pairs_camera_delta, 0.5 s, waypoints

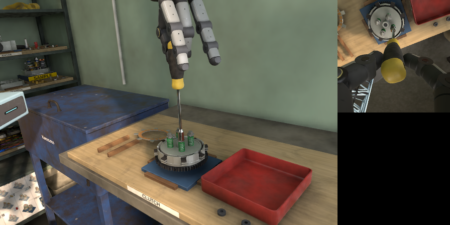R 16 -123 555, 8 95 32, 37 27 -89, 25, tips 0 -26 175, 30 106 172, 0 23 177, -30 98 175. Camera 371, -7 -94 -32

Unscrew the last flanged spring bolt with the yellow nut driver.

position x=+1 y=+0 z=+0 rotation rx=-3.6 ry=-47.9 rz=-16.0 grip=-15 thumb thumb_x=+0 thumb_y=+12 thumb_z=-4 index index_x=+0 index_y=+2 index_z=-1 middle middle_x=+0 middle_y=-19 middle_z=-7 ring ring_x=+0 ring_y=-2 ring_z=+1
